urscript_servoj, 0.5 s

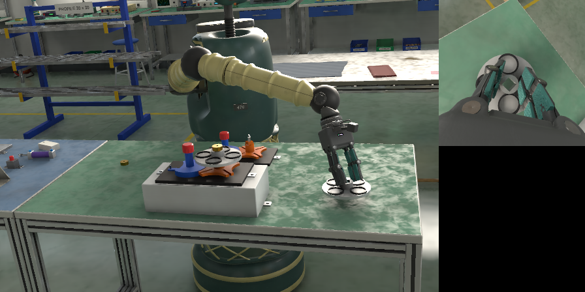R joints 110 -1 60 57 103 54 44, 1013 186 74, 49 12 -86, 24 -97 0, 37. Torso joints 506. Base. Camera 2404 -278 721, -94 7 -34, 11 99 -9
servoj([1.9190, -0.0209, 1.0513, 0.9887, 1.7942, 0.9452, 0.7661])
rq_move(171)
set_torso([0.506])
set_base([0.000, 0.000, 0.0000])

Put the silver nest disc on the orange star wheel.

servoj([2.0756, 0.2128, 1.0433, 1.4653, 1.7551, 0.8580, 0.7973])
rq_move(193)
set_base([0.000, 0.000, 0.0002])
